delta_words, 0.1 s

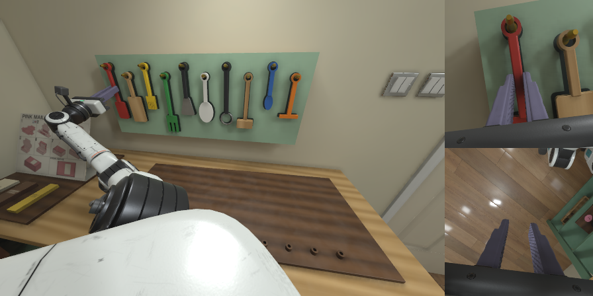R 376 306 -305, 0 100 0, -35 0 94, 34. L -497 92 718, 16 -29 94, 99 1 -17, 15. Base. Head 70 29. Camera 487, 0 48 88, 100 0 0

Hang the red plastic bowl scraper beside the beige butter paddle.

R right 0 L right 0 tipaway 0 open 19 B500500500
